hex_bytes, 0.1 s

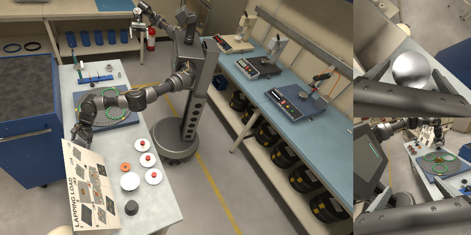R -177 764 1434, 17 48 -86, -97 -4 -22, 110. L -420 1028 622, -29 88 -38, -79 0 61, 110. Base. Camera 1093, 11 75 65, 99 -14 0

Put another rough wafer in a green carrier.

8008008008008008000008058017FA800800800071800800800
